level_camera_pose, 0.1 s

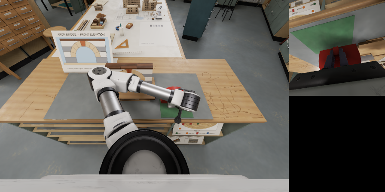R 173 551 334, 0 87 50, -100 0 0, 16. Base. Head 0 55. Camera 637, 0 82 57, 100 0 0
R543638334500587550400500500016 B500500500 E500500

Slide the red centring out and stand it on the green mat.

R550641330500587550400500500008
